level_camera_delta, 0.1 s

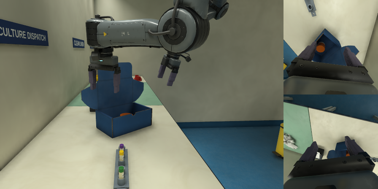R 125 146 975, -25 95 19, 41 28 -87, 90. L -141 142 710, -2 100 9, -95 -5 29, 90. Base. Camera 346, 0 23 97, 100 -2 0

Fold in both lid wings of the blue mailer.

R475499500495500495500 L442494491503518503500 B500500500
